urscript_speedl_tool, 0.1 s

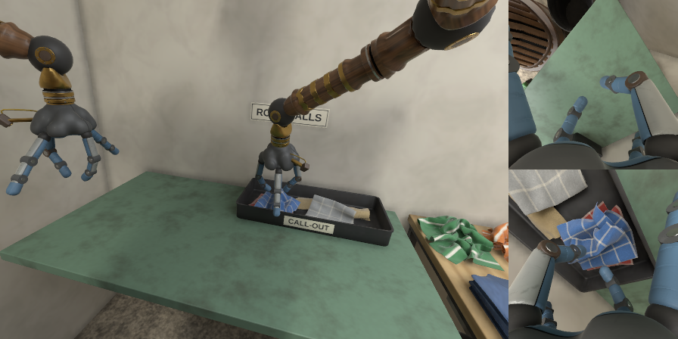R 104 382 817, 6 97 23, -100 4 9, 41, tips 0 -31 179, 144 0 160, 0 30 179, -146 0 157. L -457 278 619, 0 100 0, -97 0 22, 40, tips 0 30 179, 146 0 158, 0 -29 179, -146 0 157. Base. Camera 485, 2 36 93, 100 -6 0

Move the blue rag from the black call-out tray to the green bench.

speedl(in_tool([0.019, 0.010, 0.075, -0.01, -0.08, -0.07]), a=5) # right
rq_move(201) # right
set_thumb([0.000, 0.000, 0.000]) # right
set_index([0.000, 0.000, 0.000]) # right
set_middle([0.000, 0.000, 0.000]) # right
set_ring([0.000, 0.000, 0.000]) # right
speedl(in_tool([0.000, 0.000, 0.000, 0.00, 0.00, 0.00]), a=5) # left
rq_move(203) # left
set_thumb([0.000, 0.000, 0.000]) # left
set_index([0.000, 0.000, 0.000]) # left
set_middle([0.000, 0.000, 0.000]) # left
set_ring([0.000, 0.000, 0.000]) # left
set_base([0.000, 0.000, 0.00])
